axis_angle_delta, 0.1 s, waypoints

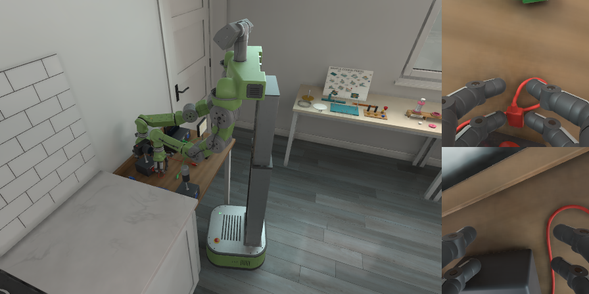R 661 -80 55, 12 13 -98, -60 -78 -18, 73, tips 18 -45 147, 18 45 146, -18 45 146, -18 -45 147. L 502 27 31, -3 11 -99, 8 99 11, 19, tips 18 18 146, 18 -17 146, -18 -17 145, -18 17 145. Base. Camera 12 1192 1111, 8 -80 -60, -100 -9 0

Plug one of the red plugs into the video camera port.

right position: 0.0 0.0 0.0; rotation: -0.73 0.68 -0.07 0.4; thumb: 0.0 0.1 0.0; index: 0.0 0.0 0.0; middle: 0.0 0.0 0.0; ring: 0.0 0.0 0.0
left position: 0.0 0.0 -0.9; rotation: -0.24 -0.54 -0.81 0.5; gripper: 2.4; thumb: 0.0 0.3 0.1; index: 0.0 -0.3 0.1; middle: 0.0 -0.4 0.1; ring: 0.0 0.2 0.1
base: 0.0 0.0 0.0
